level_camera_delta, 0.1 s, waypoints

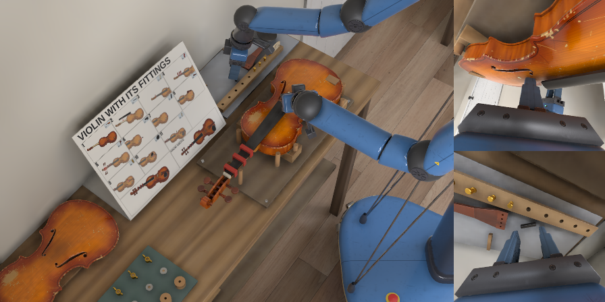R -5 1494 1347, -17 99 1, -9 0 -100, 41. L 164 1421 1172, -11 70 71, -99 0 -15, 0. Base. Camera 2378, -2 82 57, 100 2 0

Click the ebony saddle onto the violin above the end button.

R498521499500499500500 L501510500498500500501 B500500500
